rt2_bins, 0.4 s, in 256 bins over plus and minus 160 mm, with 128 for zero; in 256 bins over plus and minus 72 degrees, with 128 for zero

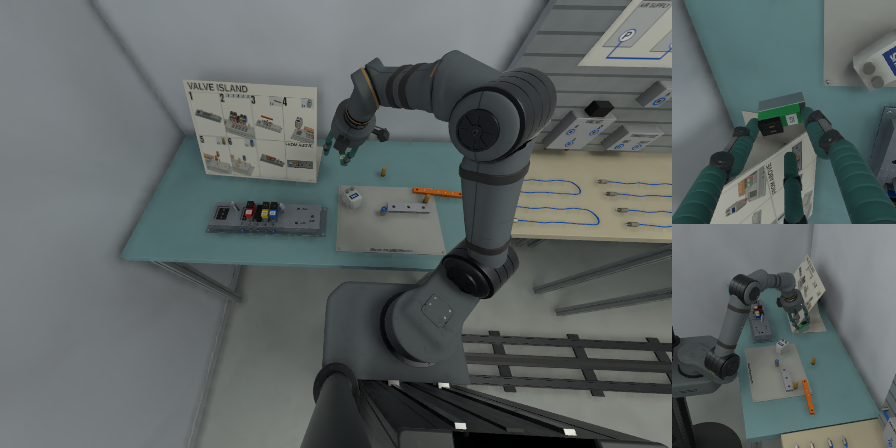R 559 191 132, 37 23 -90, -71 -56 -44, 56. Base. Camera 6 172 644, 49 2 -87, 4 -100 0

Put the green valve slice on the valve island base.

0 77 202 142 134 126 124 160 128 128 128
